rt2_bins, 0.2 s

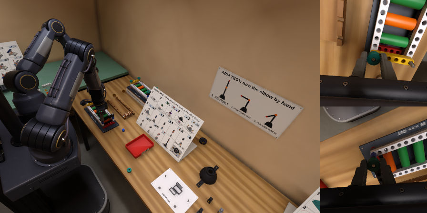R 366 59 107, 0 0 -100, 26 97 0, 24. L 439 285 83, 0 0 -100, -99 -15 0, 25. Base. Camera 84 -747 930, 53 54 -65, 76 -64 10

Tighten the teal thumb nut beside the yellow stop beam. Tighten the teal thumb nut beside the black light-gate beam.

0 128 128 128 128 128 45 255 128 128 128 128 128 52 255 128 128 128
